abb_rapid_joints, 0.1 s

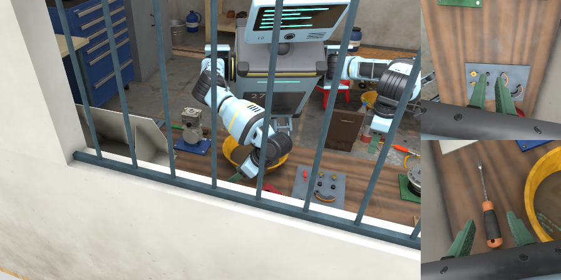R joints 139 8 -119 61 -72 111 -17, 574 -188 82, -30 -51 -80, -88 48 2, 55. L joints 144 32 -92 74 104 -103 -76, 597 220 213, 1 0 -100, 87 -50 1, 16. Torso joints 305. Base. Camera 1406 -261 846, -80 -1 -60, -1 100 -1
T_ROB_R: MoveAbsJ [139.1,8.3,-119.2,60.9,-71.9,110.9,-17.3], vmax, fine, tool0;
T_ROB_R: g_MoveTo 54.6;
T_ROB_L: MoveAbsJ [144.0,32.1,-91.6,74.1,104.2,-103.2,-76.4], vmax, fine, tool0;
T_ROB_L: g_MoveTo 15.6;
Set_torso [304.6];
Set_base [0.0,0.0,0.0];

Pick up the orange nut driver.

T_ROB_R: MoveAbsJ [136.3,8.0,-120.0,60.3,-73.8,108.4,-17.8], vmax, fine, tool0;
T_ROB_L: MoveAbsJ [144.1,32.1,-91.5,74.2,104.2,-103.2,-76.4], vmax, fine, tool0;
Set_base [-0.1,-0.2,0.0];
